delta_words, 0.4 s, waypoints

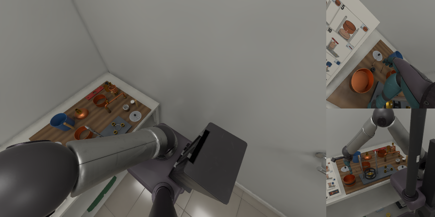R -527 622 30, 4 100 4, -84 1 54, 96, tips 15 -22 117, 21 116 118, 4 117 120, -13 117 116, -28 114 95. Base. Camera 1546, 0 86 51, 100 0 0

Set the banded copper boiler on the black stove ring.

R left 13 down 74 near 16 cw 4 tipleft 1t499500500i500500500m500500500r500500500l500500500
